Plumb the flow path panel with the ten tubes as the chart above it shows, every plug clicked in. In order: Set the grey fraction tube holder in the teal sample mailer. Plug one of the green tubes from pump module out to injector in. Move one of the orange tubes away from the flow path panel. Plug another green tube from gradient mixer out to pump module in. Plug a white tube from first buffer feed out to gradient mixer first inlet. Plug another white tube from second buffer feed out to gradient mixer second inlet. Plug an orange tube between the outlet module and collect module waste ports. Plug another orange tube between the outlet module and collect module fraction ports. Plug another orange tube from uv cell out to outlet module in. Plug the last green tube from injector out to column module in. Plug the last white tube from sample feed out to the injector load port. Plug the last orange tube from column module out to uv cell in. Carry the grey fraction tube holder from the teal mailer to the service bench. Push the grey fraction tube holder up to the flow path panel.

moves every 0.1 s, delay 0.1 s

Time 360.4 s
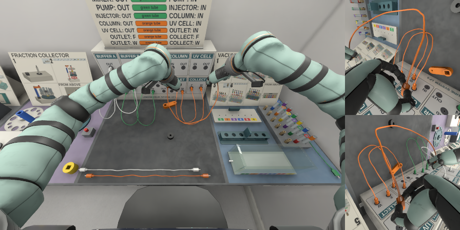C552 R545574353529565570408540500004t515527591i515549591m506538552e610553285 L495580353470564571409457500004t516475591i519454592m506462553e422566305 E500546

hold
hold
L500503499501500501500
R498498499 L501510499502500502500
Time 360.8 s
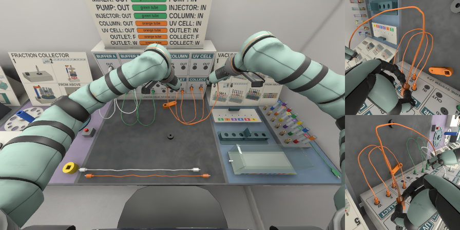C552 R545574353529565570408540500004t515527591i515549591m506538552e610553285 L495580353470564571410457500004t516475591i519454592m506462553e423566304 E500546

R497498500 L504521500504500507500
L506530501507500512500
R498499500 L506538504510501514500
R497499500 L506543509510501514500t502490496i499510494
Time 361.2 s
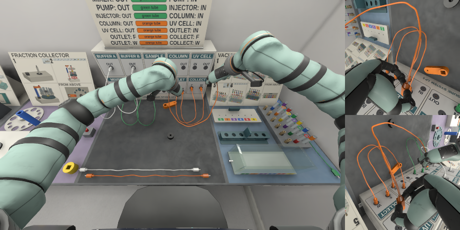C552 R544573353529565570408540500004t515527591i515549591m506538552e610553285 L497591354462553576416446496004t516475591i519454592m506462553e427572304 E500546

R496498500 L504541518506500510500t502489495i499512493
R495498500 L502536526502500503500t502487494i500513492
R495498500 L500531532497501495500t501485492i502513491
R496498500 L498527535493501489500t501484491i502514490
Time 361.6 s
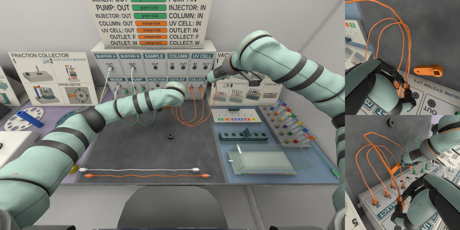C552 R542574354529565570408540500004t515527591i515549591m506538552e608553287 L498609364457544579422438492005t518475591i516455592m506462553e433577303 E500546

L497520533491500485500t499482490i503516489
R498498499 L497512529491500484500
R497498499 L498505522494500488500
L499500514497500493500
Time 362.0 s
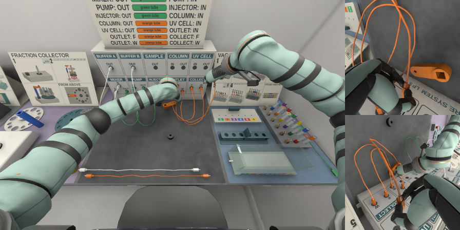C552 R542573354529565570408540500004t515527591i515549591m506538552e608553287 L498618378467561572411453499004t517475592i516454592m506462553e436577303 E500546

L499498506t499483491i503515490
Lt499488494i502511493m500500499
L499498499500500499500t499490495i502509495
hold
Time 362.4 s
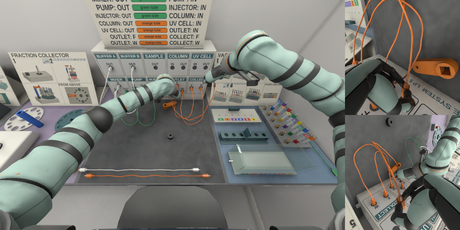C552 R541573354529565570408540500004t515527591i515549591m506538552e608553287 L498618380470564571410457500004t515475591i517454593m506462552e437576303 E500546

hold
hold
R499498499 L499498499
L500498500
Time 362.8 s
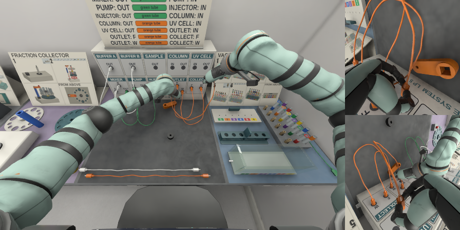C552 R541573354529565570408540500004t515527591i515549591m506538552e608553287 L498619380470564571409458500004t515475591i517454593m506462552e437576303 E500546

hold
hold
hold
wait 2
L498498500
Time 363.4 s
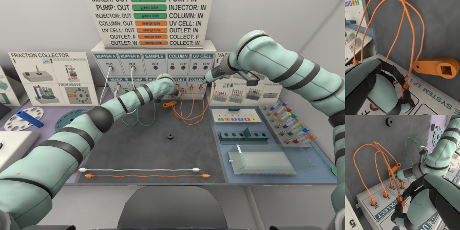C552 R541573354529565570408540500004t515527591i515549591m506538552e608553287 L499618381470564571409458500004t515475591i517454593m506462552e437576303 E500546

L497498501
L497497502
L498498502
L499498502
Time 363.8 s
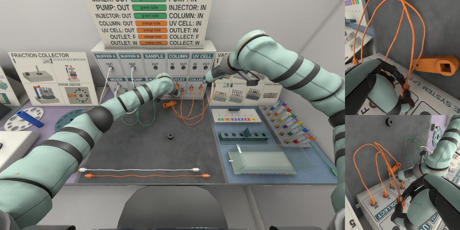C552 R541573354529565570408540500004t515527591i515549591m506538552e608553287 L498618382470564571409458500004t515475591i517454593m506462552e437576303 E500546

L499498501
L499498501
L499499502
L500498503501499500500t501490495i500510494m500500501
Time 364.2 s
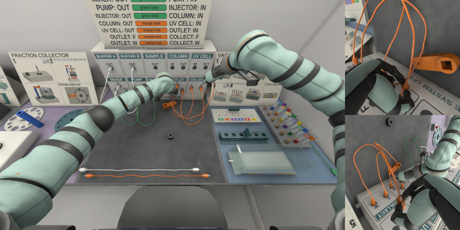C552 R541573354529565570408540500004t515527591i515549591m506538552e608553287 L498618383470564571409458500004t515475591i517454593m506462552e438575304 E500546

R499499500 L500498502502498500500t501488495i501512493
L499499501505500500500t501486494i501513492
L498499501509503500500t501485493i502514491
L497498502512505500500t501483491i504516489
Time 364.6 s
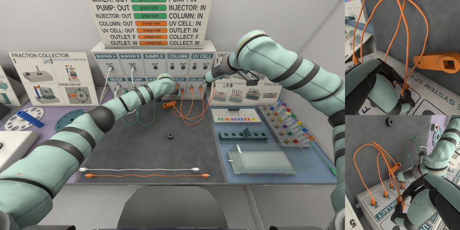C552 R541573355528565570408540500004t515527591i515549591m506538552e607553288 L498618384471558576409458498004t516475591i515454593m506462553e437577303 E500546

L497498501515507500500t501482490i504517488
L497499501516507501500
L497499501515507500500
L497499500514507500500
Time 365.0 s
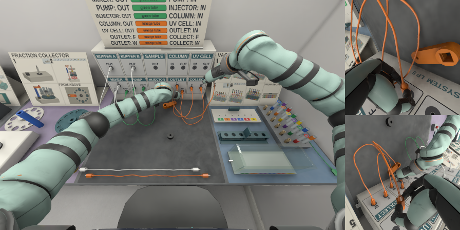C552 R541573355528565570408540500004t515527591i515549591m506538552e608553288 L499617384480538591409458498004t516475591i515454593m506462553e431582300 E500546

L497499500512506500500
hold
hold
L498497501501500500500
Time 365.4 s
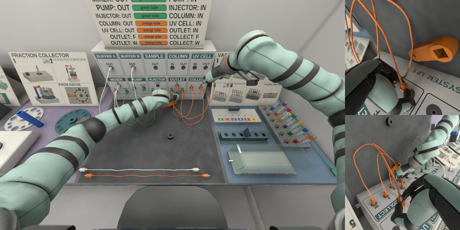C552 R541573354529565570408540500004t515527591i515549591m506538552e608553287 L499617384484531594409458498004t517475591i515454593m506462553e428585298 E500546

hold
hold
L498498501
Lt500479488i504519485
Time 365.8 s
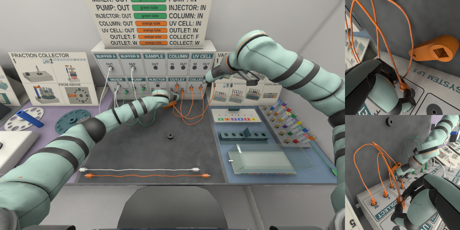C552 R541573355529565570408540500004t515527591i515549591m506538552e608553288 L499617384484530594409458498004t517475591i515454593m506462553e428585298 E500546

L497498501500502500500t501473482i506524478
L496497501499503500500t502473481
L497498503499502500500i506525477
L497498504t502472481
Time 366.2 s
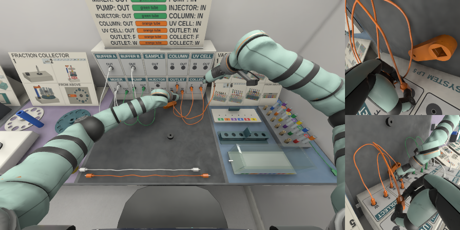C552 R541573355529565570408540500004t515527591i515549591m506538552e608553288 L499617384487531594409459501004t517474591i516454593m506462553e427583299 E500546

L497498505
L497499506500500502500
L497499506500500508500
L497500506500500515500
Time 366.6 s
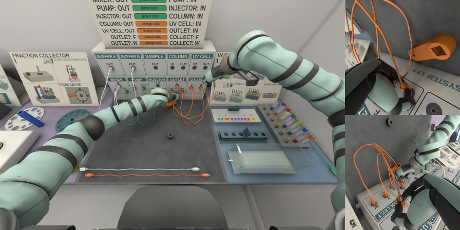C552 R541573355529565571408540500004t515527591i515549591m506538552e608553288 L499617385486531594411454502004t517474591i516454593m506462553e429582301 E500546

L497500506500500518500
L497499506500500519500
L497499506500499518500
L497499506500499517500
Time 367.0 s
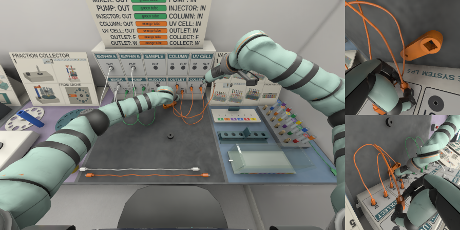C552 R541573355529565571408540500004t515527591i515549591m506538552e608553288 L498618386478526594427432502004t518474591i516454593m506462553e435577303 E500546

L497499506500500511500
hold
hold
L499499500
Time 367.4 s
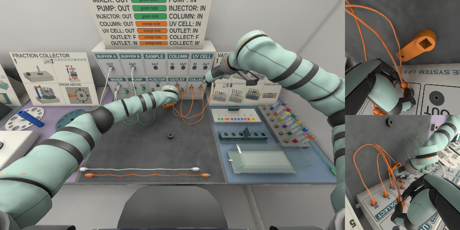C552 R541573355529565571408540500004t515527591i515549591m506538552e608553289 L499618386476524594434425502004t518474591i516454593m506462553e437576304 E500546

hold
hold
hold
L500498499
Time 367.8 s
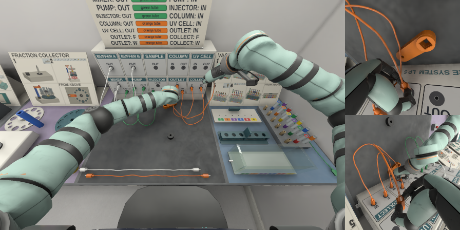C552 R541573355529565570408540500004t515527591i515549591m506538552e608553288 L499618385476523594434425502004t518474591i515454593m506462553e437576303 E500546

hold
hold
hold
hold
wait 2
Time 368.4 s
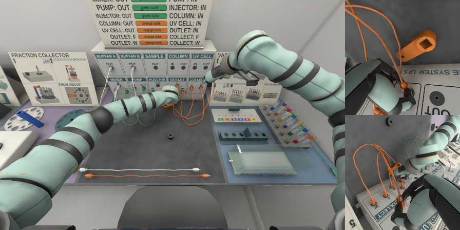C552 R541573354529565570408540500004t515527591i515549591m506538552e608553287 L499618385476523594434425502004t518474592i515454593m506462553e437576303 E500546

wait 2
Lt501473482i506524478
Lt499483490i503514488m500501503
Lt497496498i500498496m500502506
Lt497503500i499491498m500501506
Lt497504500i499490499m500500505
Lt498504500i499492500m500500504
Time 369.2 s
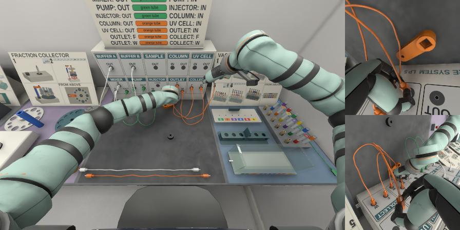C552 R541573354529565570408540500004t515527591i515549591m506538552e608553287 L499618385476523594434425502006t516475591i515448591m506464559e437576303 E500546

Li500497500
L499498498t500500499i500500501
Lt500499500
Li500501500
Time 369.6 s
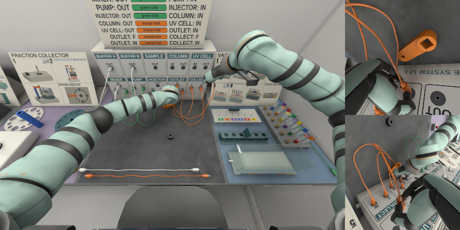C552 R541573354529565570408540500004t515527591i515549591m506538552e608553287 L499618385476524594434425502011t514477591i515444592m506464562e437576303 E500546

L498499500i500501500
L497499503500500498500
L496498503501500495500
L497498498501500492500
L498498493500500488500
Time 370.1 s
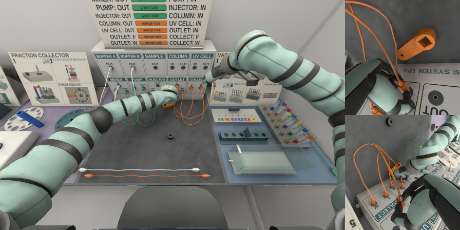C552 R541574354528565570408540500004t515527591i515549591m506538552e608553287 L498618386477524594430429501010t514476591i515445592m506464562e435577302 E500546

L498498491500500484500
L498498490500500483500
L498498490500499485500
L499498492500500487500
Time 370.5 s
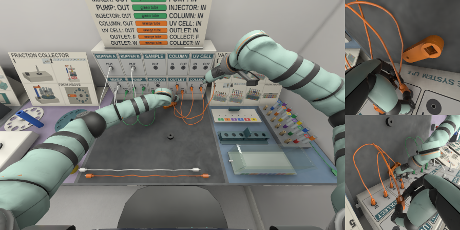C552 R541573354528565570408540500004t515527591i515549591m506538552e608553287 L498618382483529594416446501010t514476591i515445592m506464562e427582299 E500546

L499498495500500491500
L499498497500500495500
L499499498
hold
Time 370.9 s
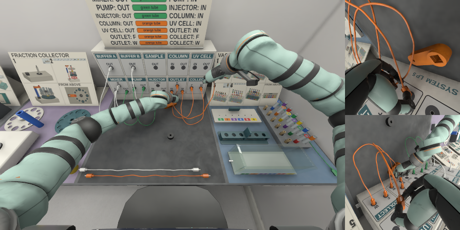C552 R541573354529565570408540500004t515527591i515549591m506538552e608553287 L498618381486532594410457501010t514476591i515445592m506464562e425584298 E500546

L500498499501500500500
hold
hold
L500499499t500496500i500505500
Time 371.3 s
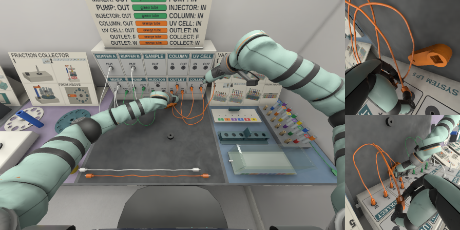C552 R541573354529565570408540500004t515527591i515549591m506538552e608553287 L498618381486531594410457501010t514476591i515445592m506464562e425585298 E500546

L502499499
L501499499i500505500
Lt500498500i500503500
Lt500498500
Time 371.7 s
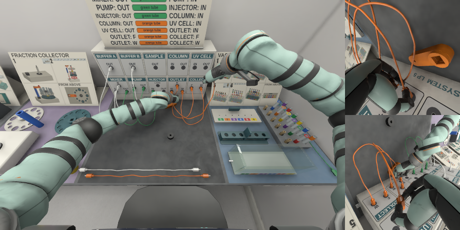C552 R541573354529565570408540500004t515527591i515549591m506538552e608553287 L498618381486531594410457501003t514472591i515450592m506464562e425585298 E500546

L499498500
L499498501t500501499i500503499
L499498502t500496497i501507497m500500499
L499498502t500499500i500499500m500500501
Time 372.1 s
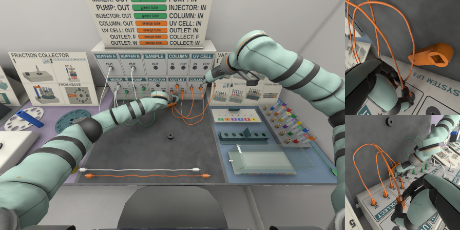C552 R541573354529565570408540500004t515527591i515549591m506538552e608553287 L498618381486531594410457501000t515471589i516453591m506464562e426584298 E500546

L498497501
hold
L498498502t499500502
L499499503
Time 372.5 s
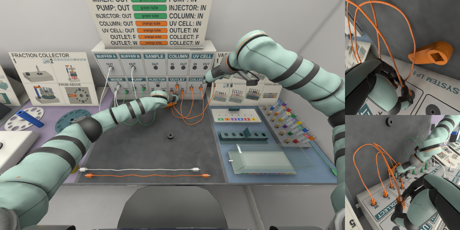C552 R541573355529565571408540500004t515527591i515549591m506538552e608553288 L498617382486531594410457501000t515469589i515451591m506464563e426584299 E500546

L499499504t499501502i499498501
L499500505
L498500506t499502503
L498500506t499503503
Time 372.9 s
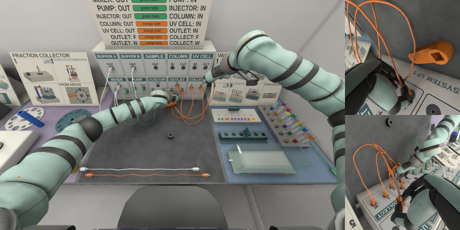C552 R541573355529565571408540500004t515527591i515549591m506538552e608553289 L498617383486531594410457501000t515468589i515450591m506464563e426584300 E500546

Lt499501501i500502500m500500499
Lt500497499i501505498m500500498
Lt500494497i501508496m500500497
Lt501492497i502510496
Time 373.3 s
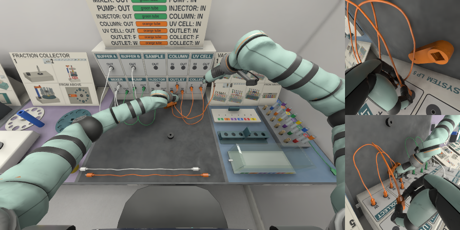C552 R541573355529565571408540500004t515527591i515549591m506538552e608553289 L498617383486531594410457501000t515468588i515450590m506464560e426584300 E500546

L497499505t501491497i502511495m500500497
Lt501490496
L496499505m500500497
hold
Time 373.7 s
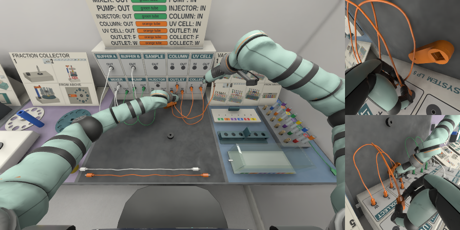C552 R541573355528565571408540500004t515527591i515549591m506538552e608553288 L498617383487531594410457501000t516468588i515451591m506464558e426584300 E500546

L496499507
L496500508t500491496i502510495m500500497
L495500509
L495500510
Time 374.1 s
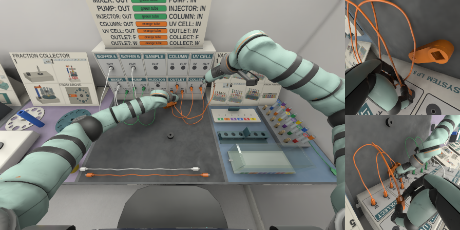C552 R541573355529565571408540500004t515527591i515549591m506538552e607553289 L498617384487531594410457501000t516468588i516450590m506464555e426583300 E500546

L496501510t500489495i502512494m500499498
L496501511t501487494i503514493
L495501512t501486494i503516492
L495500513t501485493i503517491
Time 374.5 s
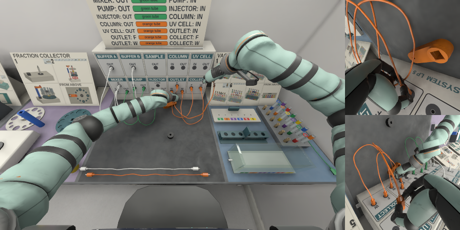C552 R541573355529565571408540500004t515527591i515549591m506538552e607553290 L498618384487531594410457502000t516468587i515450590m506463553e427583301 E500546

L494500514t501484493
Rt499507497 L494501514t501484492i503518490
Li503517491
L496501511
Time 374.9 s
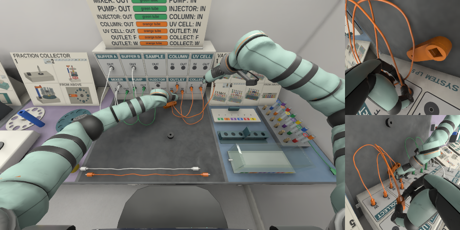C552 R541573355529565571408540500004t514527591i515549591m506538552e608553290 L498618385487531594410457502000t516469588i516450589m506463553e427583301 E500546

hold
hold
hold
R499500504 L497500508t501486493i503515493m500500501
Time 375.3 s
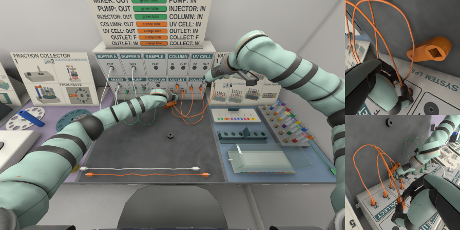C552 R541573355529565571408540500004t514527591i515549591m506538552e608553290 L498618385487531594410457502000t516469588i516450589m506463553e427583301 E500546

R500501506500501499500 L498499504t499495498i501506498m500501504
R500502508 L499499502t498506503i499495501m500500505
R499502508 L499499499t498510503i499491502m500501507
R499502509 L499498495499500500500t497512503i498490503m499500506
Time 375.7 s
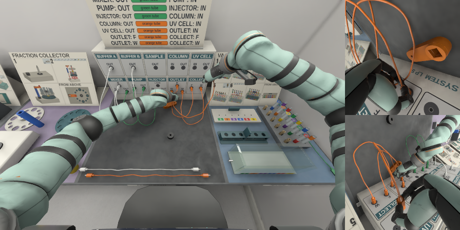C552 R542575358530565570409541501004t514527591i515549591m506538552e606554289 L498618383486531594410457501006t515473589i515445591m506464559e426583299 E500546

R499502512 L500495491497500500500t498512503i499493502
R499502514 L501490483492500500500t499505500i500498500
R499502516 L501484477487499500500t500500499m500500501
R499503516 L502482477484499500500i500501500
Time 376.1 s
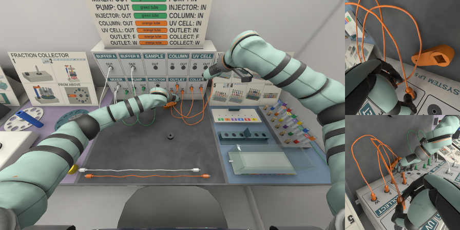C552 R542576364530565570409541501004t514527591i515549591m506538552e603555291 L498614377486542590410457506016t514481591i514441591m505463562e423580300 E500546

R499503515t501508497 L502483479482498500500
R499503515t501507497 L501483480482497500500
R500503515 L501483480482497501500t500499501
R500503516 L500483480483495502500
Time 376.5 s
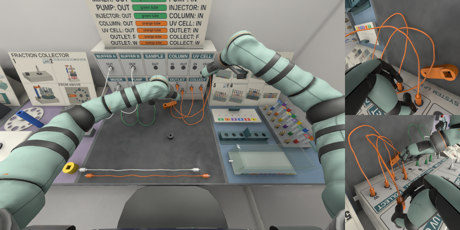C552 R542578371530565570409541501004t514527591i515549591m506538552e599557294 L499608367482563575410459514015t514480590i514442592m505464562e423571303 E500546

R500502517 L499484481486494502500t500499500
R499501516 L498487481493493501500
R499501513t501509496i502491495 L497489481501493501500
R499500510t500507497i501493496 L498490482506494501500
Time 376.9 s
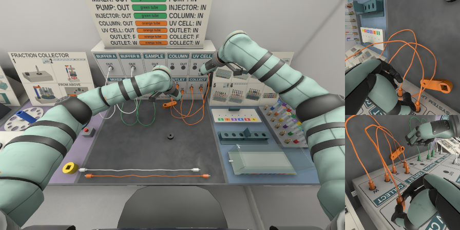C552 R542580379530565570409541501004t514527591i516549591m506538552e595558296 L498603358473569567410458507013t514479590i514442592m505464562e423566304 E500546

R499499508 L498492485508495501500
R499499505 L499494489506497501500
R500499503t501507497 L500496493503498500500
hold
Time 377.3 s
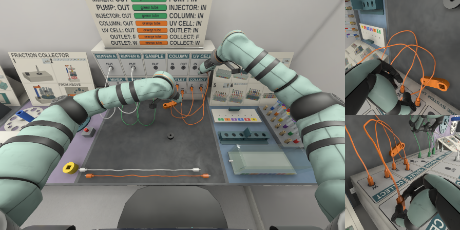C552 R542580382530565570409541501004t514527591i515549591m506538552e593558298 L497601355470564571410457500013t514479590i514442592m505464562e421566304 E500546

L499498498
hold
hold
R498497499
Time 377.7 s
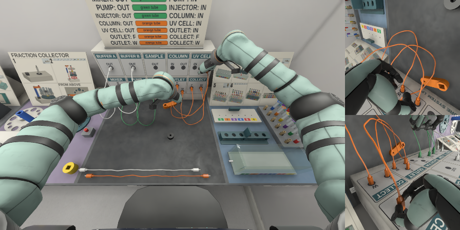C552 R542580382530565570409541501004t515527591i515549591m506538552e593558298 L497601355470564571410457500013t514479590i514442592m505464562e421566304 E500546

hold
R499497499
R499497500
hold
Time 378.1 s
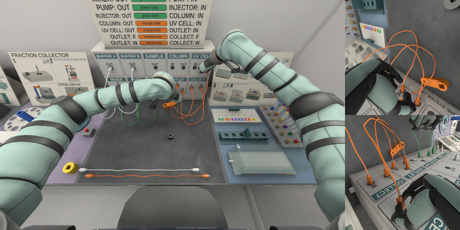C552 R541580383530565570409541501004t515527591i515549591m506538552e592558298 L497601355470564571410457500013t514479590i514442592m505464562e421566304 E500546

R499498501
R499498502
R499498502
R499498502
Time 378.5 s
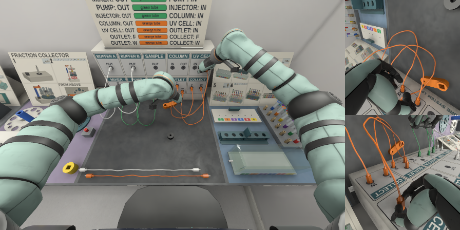C552 R541580384530565570409541501004t515527591i515548591m506538552e591557299 L497601355470564571410457500013t514479590i514442592m505464562e421566304 E500546

R500498502t500509496i502492496
R500498501504498500500t500510495i502491495
R500498500509496500500t500512494i502489494
R500499500513495500500t500513494i501488493
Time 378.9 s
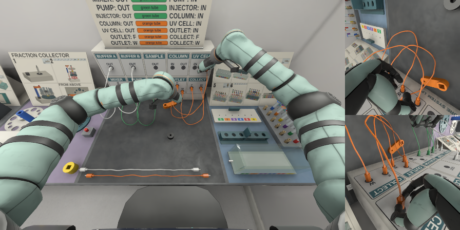C552 R541579385527560575409541501004t516527591i517548591m506538552e593559298 L497601355470564571410457500013t514479590i514442592m505464562e421566304 E500546

R500500500515494500500t500515493i501487492
R500499500516493500500t500515492i500487491
R500499499516493500500t501515492
R500499500514493499500
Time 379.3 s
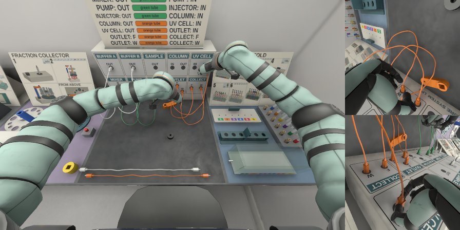C552 R541579385518539590409540501003t515527591i517548591m506538552e598566293 L497601355470564571410457500013t514479590i514442592m505464562e421566304 E500546

R500498500511495499500
R500498500506497500500
hold
R499498500501500500500
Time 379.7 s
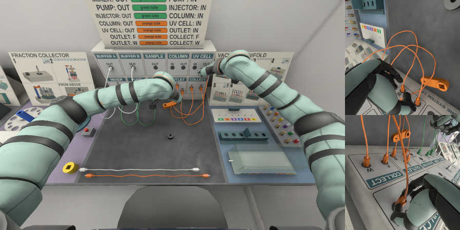C552 R541579385515532594409541501003t516527591i517548591m506538552e600569291 L497601355470564571410457500013t514479590i514442592m505464562e421566304 E500546

hold
hold
Rt501518490i502484489m500500501
R499497501500499500500t502524484i504479483
R500497502t502525483i504478482
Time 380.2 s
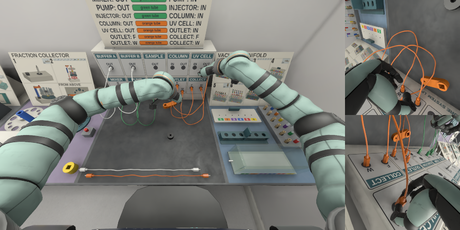C552 R541579385515531594409541501003t516527591i516548591m506538553e600569291 L497601355470564571410457500013t514479590i514442592m505464562e421566304 E500546

R500498503t503526482
R500498504
R500498505500500498500
R499499505500500492500
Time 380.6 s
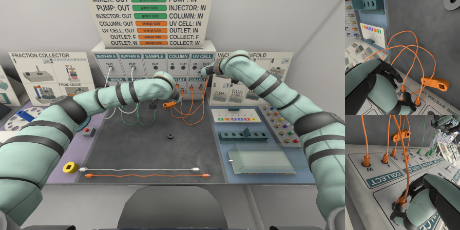C552 R541579386514531594409541500003t517527591i516548591m506538553e600569292 L497601355470564571410457500013t514479590i514442592m505464562e421566305 E500546

R499500505500501486500
R500500505500501482500
R500500505500500481500
R500500506499500481500
